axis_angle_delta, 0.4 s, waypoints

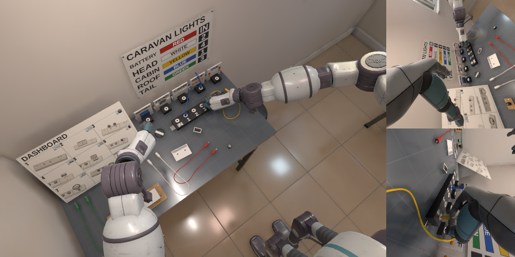R 860 54 859, 79 -2 -61, 3 100 1, 0, tips 23 43 134, 27 67 136, 8 56 78. L 709 484 1123, 52 25 -82, -43 90 0, 119, tips 21 14 152, 30 -130 154, 6 -130 154. Base. Camera 366 461 1911, 34 -22 -92, -53 -85 0

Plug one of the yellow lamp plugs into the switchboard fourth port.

right position: 0.0 0.0 -0.5; rotation: -0.46 0.87 0.18 0.1; gripper: 0.1; thumb: 0.4 1.9 -1.0; index: 0.4 -1.7 -1.1; middle: 0.0 0.0 0.0
left position: 0.0 0.0 0.0; rotation: -0.52 0.03 0.85 0.8; thumb: 0.0 0.0 0.0; middle: 0.0 0.0 0.0
base: -0.1 0.0 0.0
